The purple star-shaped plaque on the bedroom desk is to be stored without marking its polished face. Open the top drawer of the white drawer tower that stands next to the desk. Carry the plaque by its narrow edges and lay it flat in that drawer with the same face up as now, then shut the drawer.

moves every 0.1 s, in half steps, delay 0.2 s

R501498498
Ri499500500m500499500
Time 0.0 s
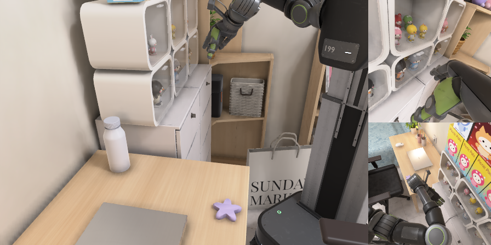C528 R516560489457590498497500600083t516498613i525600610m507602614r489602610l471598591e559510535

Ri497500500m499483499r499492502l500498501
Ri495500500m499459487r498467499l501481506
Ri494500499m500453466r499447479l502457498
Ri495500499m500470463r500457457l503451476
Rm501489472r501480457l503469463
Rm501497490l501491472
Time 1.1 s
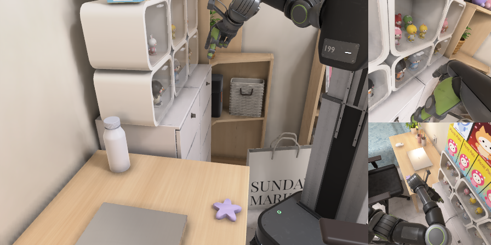C528 R516560489457590498497500600060t516498613i517600609m506550571r488546564l474544559e559510535

R506592476503514520500t500511500i500491502
R507606471504516524500t500511500i500491502e440472393
R509614471502516524500t500510500i500491502e436494376
R512614474502516524500t500502500i500498501
R511610479501514522500t501512498i501489501m500500498r500500498l500500499
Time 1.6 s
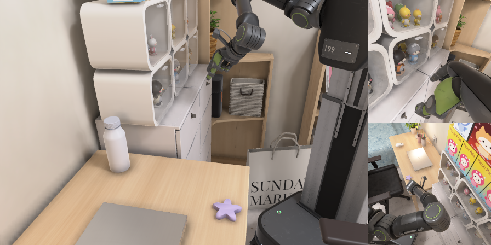C528 R517580484443582507508497600036t516516614i517586612m506550571r488546563l474544558e549504520

R513598486499512521500t500500499i500497501m500499500r500500501l501500500
R513584495498510517500t500499500i500497500m500500501r500500501l500500501
R514570499498508515500t500497501i500503500m500500501l500500501
R510556498499508513500
R507536496500506508500
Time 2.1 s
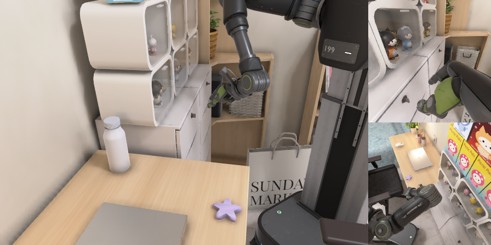C528 R519605481431571515520499598028t516520613i517578613m506550571r488546564l474544558e538515495

R503516497
hold
R502498500500500500500
hold
R498500499t500505500i500497500
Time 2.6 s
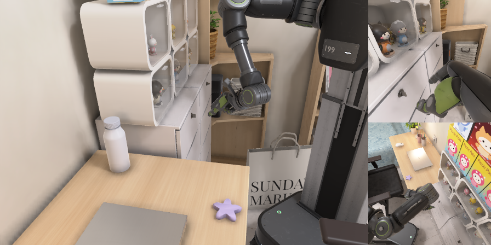C528 R519612480428567517523500597029t517520614i517580613m506550571r488546564l474544558e536522488

R482506502t500507500i500495500
R466512504
R454518507t500505500
R452520506t500505500i500499500
R456518505t500505500i500499500
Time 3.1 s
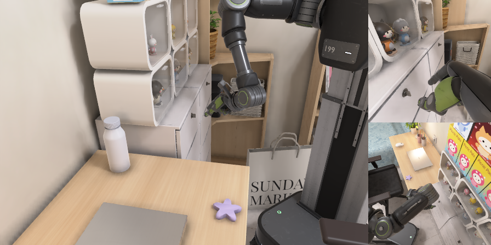C528 R515613481428567517523500597020t517526614i517576613m506550571r488546564l474544558e536523489

R462514503500500500500t500505500i500499500
R472510503t499505500i500499500
R480506503t499505500i500498500
Rt500506500i500498500
Rt500506500i500498500
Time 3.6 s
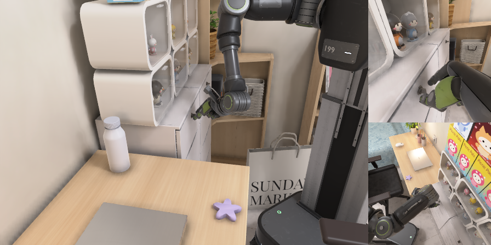C528 R505618482428567517523500597013t516533614i518574613m506550571r488546564l474544558e536526488

R502498500t500507500i500498500
Rt500506500i500498500
Rt500506499i500496500
Rt500505499i500495500
Rt500502500
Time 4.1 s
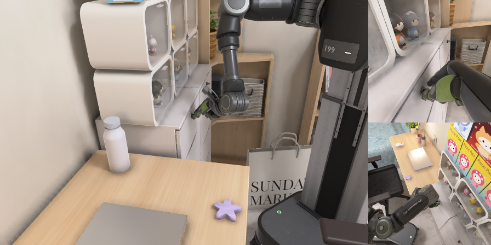C528 R504618483428567517523500597003t516542614i518571613m506550571r488546564l474544558e536526488

Ri501495499
Ri501495499
Ri501494499
Ri501494499
Rt502513495i502490497m500500499r500500499l500500499
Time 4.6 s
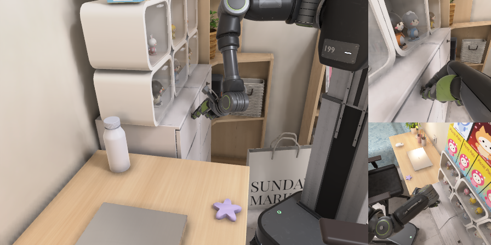C528 R504618483428567517523500597000t516543614i520560612m506550571r488546564l474544558e536526488

Rt504524490i503482493m500499497r500500497l500500498
R503496497t505531485i504476489
Rt505529485m500500497l501500498
Rt505528486m500500497r500500498l501500498
Ri504475488r500500498
Rm500500497r500500498l500500498
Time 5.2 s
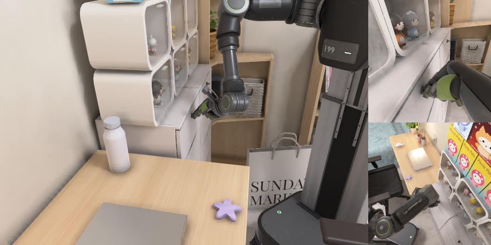C528 R504618482428567517523500597000t515546612i520559612m506549567r488546561l475544556e536526488

hold
R512498497m500500498r500500498l500500498
R524496496m500500498r500500498l500500498
R539496492
R551496489t506528486m500500498r500501498
R562498485
R574498482
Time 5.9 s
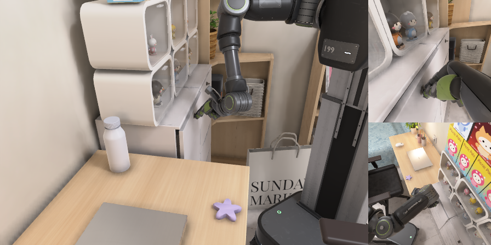C528 R507618482428567517523500597000t515545612i520559612m506550563r488546557l475544552e536526488

R580496480
R583496479
R585498479
R583498479
R582496480
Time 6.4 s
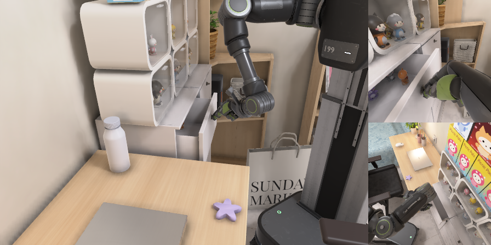C528 R524618478428567517523500597000t515545612i520559612m506550562r488547556l475544552e536528483

R578496481e510516458
R572498482e515514451
R566498484e514510455
R558496486e514512464
R549496488e515502461
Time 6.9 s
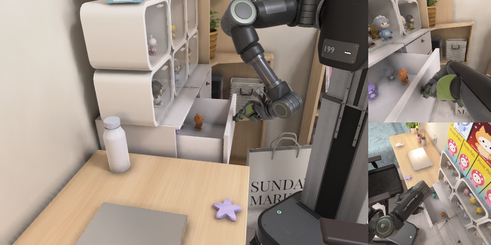C528 R543618473428567517523500597000t515546612i520559612m506550562r488547556l475544552e538532473

R539498490t507527486m500501499r500501499l500501499e516498463
R531498492e512504474
R523496494
hold
hold
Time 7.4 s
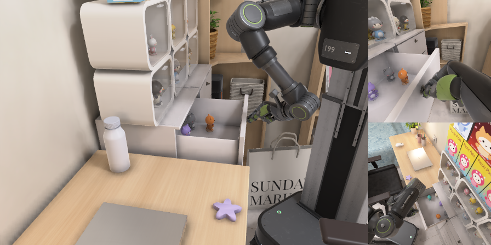C528 R554618471428567517523500597000t516546612i520559612m506550561r488548555l474545551e542534465

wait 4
R504494499
hold
hold
R506496499t505520492i503482493
R508496498t502506498i501495498
R509494496t500499500i500501500
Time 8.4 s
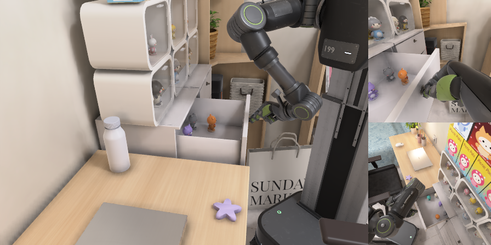C528 R555618470428567517523500597000t516545612i520559612m506551561r488548555l474545551e542534464

R511492495t500499500
R519478493t500499500i500501501e507484486
R526462489502498500500t500498500i500501501e510468475
R522440472506486492500t500494500i500505501m500500502r500500501l500500501e520442466
R509430452513474484500t500487500i498510501m500499505r500498503l500499503e525426467
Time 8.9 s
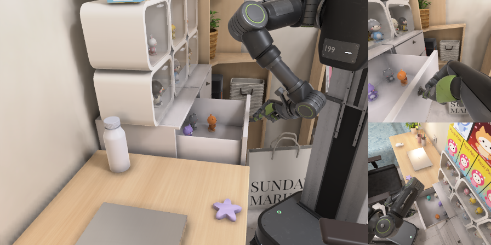C528 R558615469428567517523500597000t516543613i520561612m506551561r488548555l474545551e543533463

R488432427514468480500t500482501i498514501m500499506r500497504e532416469
R469444407512466481500t500479501i497516500m500499506r500500504l500499505e528430481
R454460396508464482500t500479500i498518499m500500505r500500503e524450488
R449474393506464482500t500481500i499518498m500500502r500499503e527456485
R447488394504464484500t500482500i500517497m500501502r500500503l500500502e525468484
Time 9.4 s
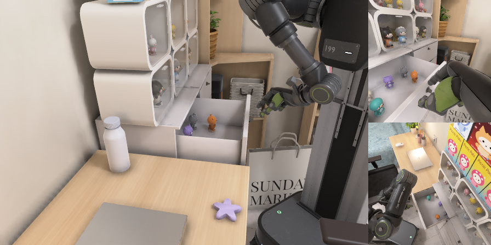C528 R556600453435575507499490599025t516522614i517578613m506549568r488546560l474544556e549517456

R444498392501464485500
R445510394499462486500t500493499
R443520395497462486500r500500501
R446530398497460486500
R446536398495460489500e497534488
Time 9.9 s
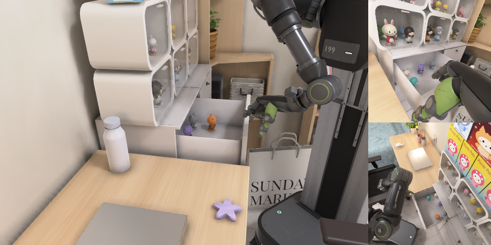C528 R543599427446584491468490594055t516502614i517597610m506550570r488546563l474544558e553511453

R452544405495460489500
R455548412493462489500
R460548423494466491500
R467544434492470494500
R475540449494476493500
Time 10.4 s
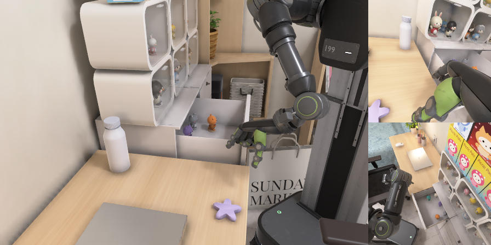C528 R531609403461588473439497579056t516501613i517597610m506550570r488546564l474544558e553519449

R480534460495480495500
R488520478495488497500
hold
R500502500
hold
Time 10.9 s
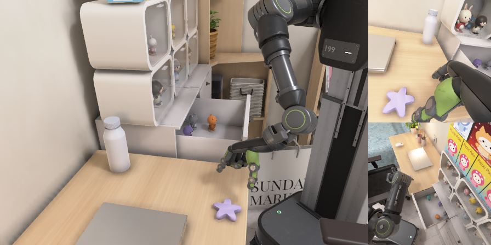C528 R525617392470588464427503568056t516501613i517597610m506550570r488546564l474544558e554526447

hold
R496504484
R488510468
R482518453
R479524450
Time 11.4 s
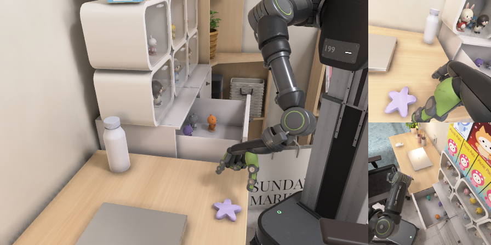C528 R525618390470588464427503568056t516501613i517597610m506550570r488546564l474544558e554527447

R482532453
R485538465e530574488
R493538479e524568496
R496536493e519554501
R500528498e516536500
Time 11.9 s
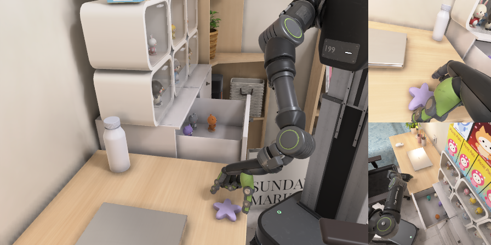C528 R520626379470589464427503568056t516501613i517597610m506550570r488546564l474544558e561541442

R500520500
hold
hold
hold
Rt500504501i500497501
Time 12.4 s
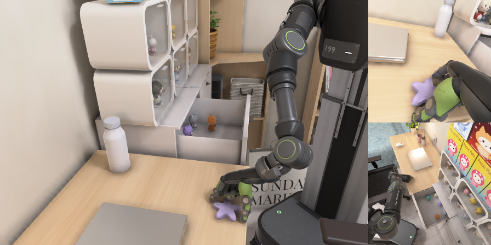C528 R520631379470588464427503568056t516501613i517597610m506550570r488546564l474544558e565550442

Rt500510500i500492502
Rt500513500i500489502
R500502502t500512500i500489502
Rt499512500i500490501
Rt499512500i500492501
Rt499501500i500502500
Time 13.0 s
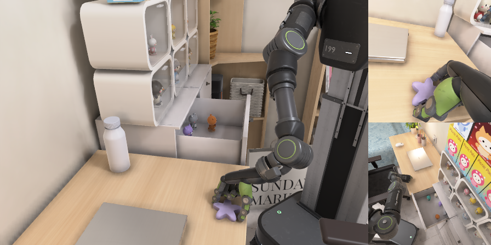C528 R520631378470588463427504568043t517508613i517586612m506550570r488546564l474544558e565549442

Rt499505500i500498500m500500499r500500499l500500499
Rt499509500i500494501m500500497r500500497l500500498
Rl501500498
R500502502t499511499i500494500m500500497l501500498
R500500502t499512499i500494500m500500497r500500498l501500498
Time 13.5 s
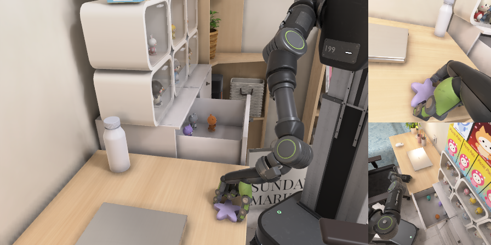C528 R520631378470588463427504568041t517509614i517583613m506550569r488546562l474544557e565549442

R500494502r500500498l500500498
R500486502m500500498r500500498l500500498
R502476500t501512499m500500498r500500498l500500498
R502468500
R502466500m500500498r500500498l500500498
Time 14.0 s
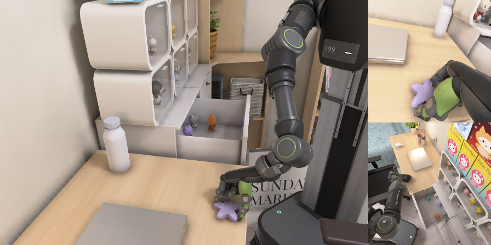C528 R519629379470588464427503568040t516509613i517581613m506550565r488546559l475544554e564548442

R500466502
R500472502m500500498r500501498l500501499
R500482500
hold
hold
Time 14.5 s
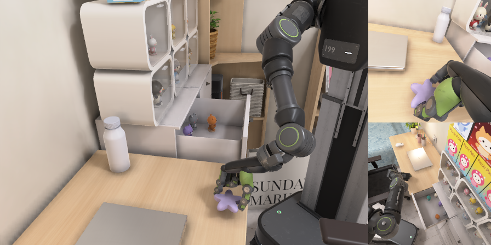C528 R519622379470588464427503568040t516509613i517581613m507550562r488547556l475544552e560542443

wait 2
R502498501
R502494501
R501476506500508498500
R501456512499518496500t502512500r500501499
R500440533499528496500
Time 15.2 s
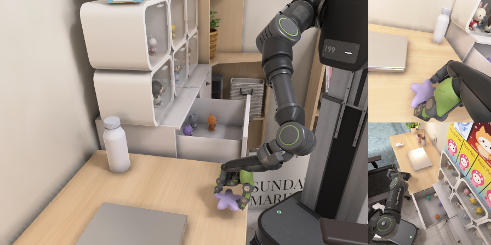C528 R520621379470588464427503568040t516509613i517581613m507550562r488547556l475545551e560541443

R504436557499534496500
R503442580501536498500
R504454592501534498500
R504466600502532500500
R505476604502530500500
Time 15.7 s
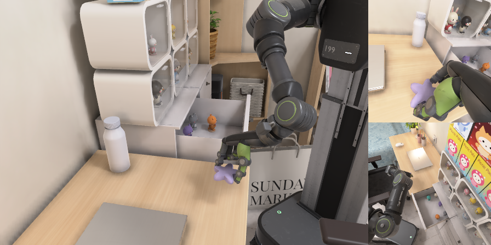C528 R520608391464589472446505584040t517509613i517581613m507550562r488548555l475545551e553531448

R505484604504530499500
R504488606504528501500
R504492608504528501500
R504496606502526501500
R506500606502526501500
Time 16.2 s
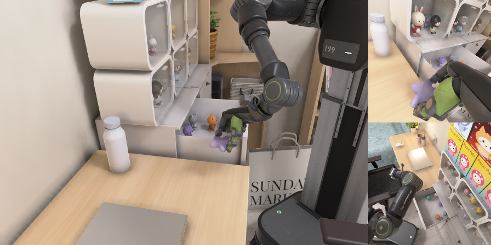C528 R521603417459589482468504595040t517509613i517581613m507550562r488548555l475545551e544522462

R506502608503526503500
R506504608505526503500
R504506606502528501500
R504508606502528501500
R503510604502528501500
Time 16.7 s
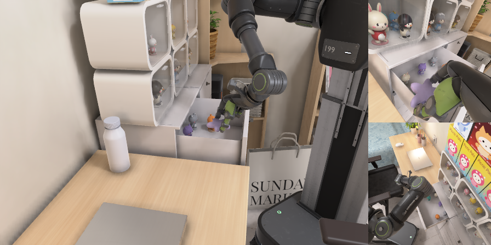C528 R521603443454589493489502599040t517509613i517582613m507550562r488548555l475545551e539518478

R503512602503532503500
R500516601500536502500
R499520595500542502500
R494526584500546500500
R483544558500538500500e499530527
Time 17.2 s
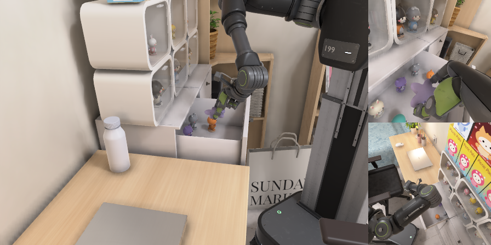C528 R521607469453588506517502599040t517510613i517582613m507550562r488548555l475545551e537517495

R475562531500528498500e494542501
R469580516
R470590512
R479590507
R490584502
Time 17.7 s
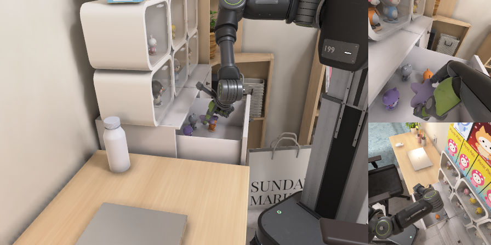C528 R516621481456588517540502591040t517510613i517582613m507550562r488548555l475545551e536526499

R498574500
R502562500498500500500
R502546500
R502534500
R504522499
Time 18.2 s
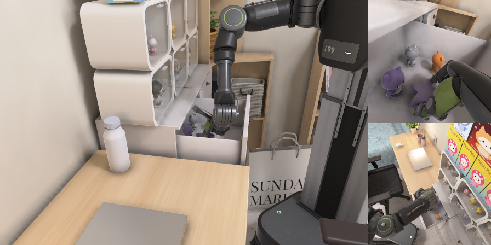C528 R514641482456588517540502591040t517510613i517582613m507550562r488548555l475545551e536538491

R504512499
hold
R500502500
hold
hold
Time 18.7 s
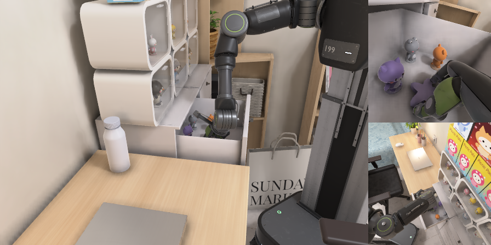C528 R514645482456588516540503591040t518510614i517582613m507550562r488548555l475545551e537542489

R500500500t500506500i500497500
Rt500499500i500501500
hold
R500498498t500499500i500502500
Rt500498500i500502500
R501496498t500497500i500503500
R502480500t499492500i500511498m500500503r500499503l500500502
R502456500t499494500i500510498m500499506l500499503
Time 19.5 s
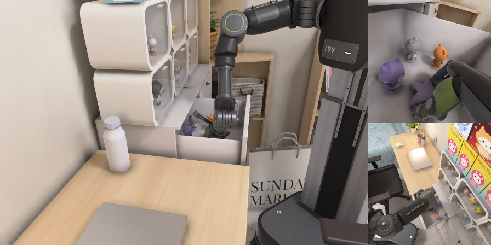C528 R514645482456588516540503591044t518507614i517585613m507550562r488548555l475545551e537542489

R500430500t499498500m500499506r500499506
R504412499t499502500m500500505r500500504l500500504
R511400495t499504500m500501503
R522396490m500501502r500500503l500500503
R532400486
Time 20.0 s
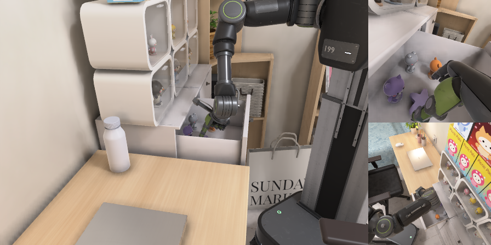C528 R514630482456588516540503592053t517503614i517595611m507549569r488547561l475544556e536533494

R537408485m500500501
R537422485e508468525
R535436485
R522462490
R509484496
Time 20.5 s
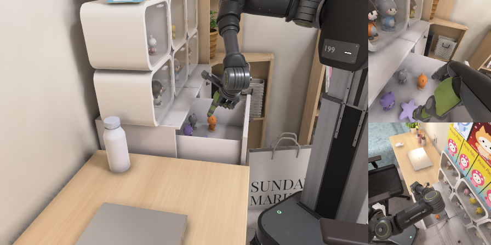C528 R522608478456588516540504592051t516505614i517595611m507550570r488547563l475544558e537520502

hold
hold
hold
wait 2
R502502500
hold
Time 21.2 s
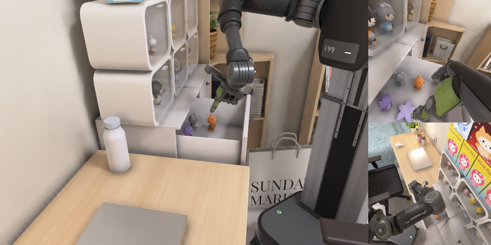C528 R523605478456588516540503591051t516505614i517595611m507550570r488547563l475544558e538519504

hold
hold
R522482490503500503500
R544466479505500505500
R569462464
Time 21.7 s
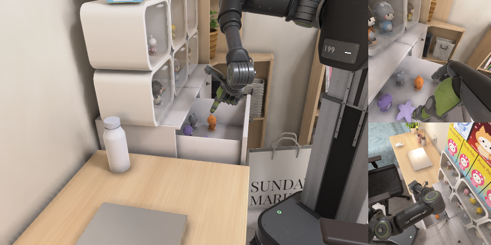C528 R523605478456588517540503591051t516505614i517595611m507550570r488547563l475544558e538519503

R583470453503500503500
R592488440
R593506434502500501500
R588522433502502501500
R579532435501502504500
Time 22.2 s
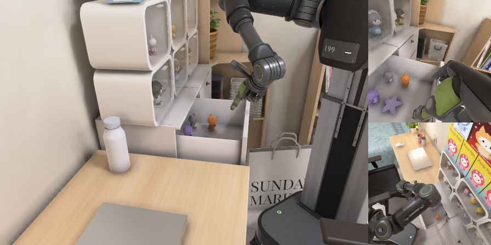C528 R542599467453586519540502592051t516505614i517595611m507550570r488547563l475544558e537517494

R566542440501504506500
R554550445505504511500
R538556453509506518500
R522558464512508524500
R501550479515508527500e542540430
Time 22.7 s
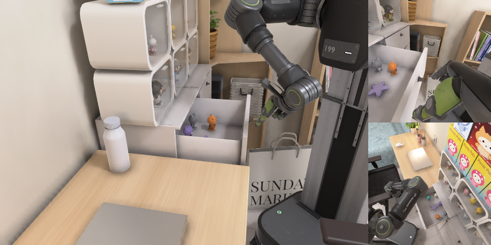C528 R558608452448582523542501591051t516505614i517595611m507550570r488547563l475544558e540526469

R488538493515508525500
R476522502509506518500
R469510508504502509500
R466502511
R465500509
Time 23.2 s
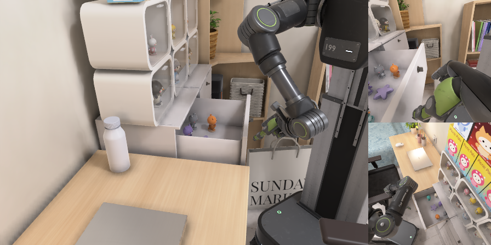C528 R556618449435567536548500588051t516505614i517595611m507550570r488547563l475544558e548536455

R459498510
R448498513
R432500517
R422500519t502499500
R414500519t503499500
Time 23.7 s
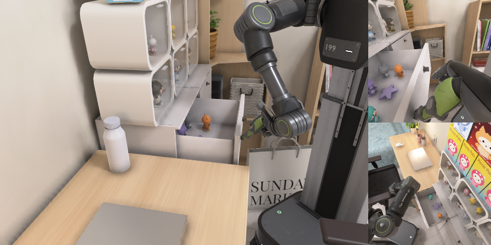C528 R545618452435567535547500588050t514506613i517595611m507550570r488547563l475544558e546534458

R413500522
R413500522t504499500
R413498522
R418498518
R424498519
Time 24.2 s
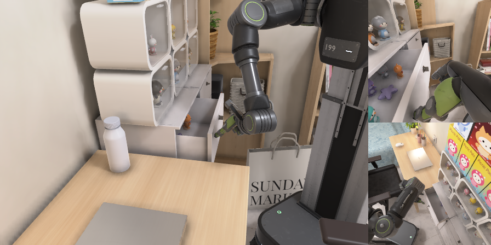C528 R524618457435567535547500588051t515505613i517595611m507550570r488547563l475544558e542532464

R436498516
R446498514t503499500
R461498510
R473498507
R483498504t503500500
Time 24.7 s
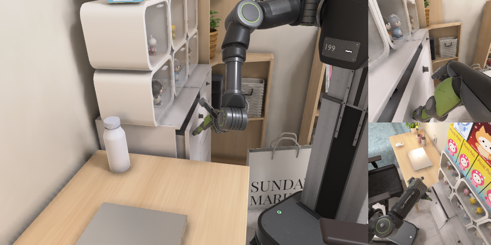C528 R507618461435567536548499588051t516505613i517595611m507550570r488547563l475544558e540532468

R488500503
R490500502
R492498502
R494498501
hold
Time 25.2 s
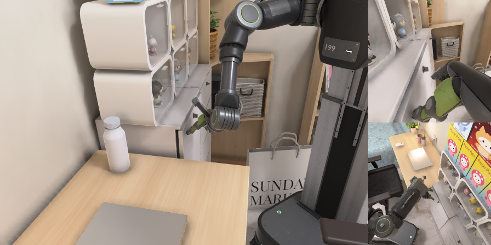C528 R503618462435567535547500588051t517505613i517595611m507550570r488547563l475544558e540533468

R498498500
R498498500
hold
R498500500t501499501
R496500501
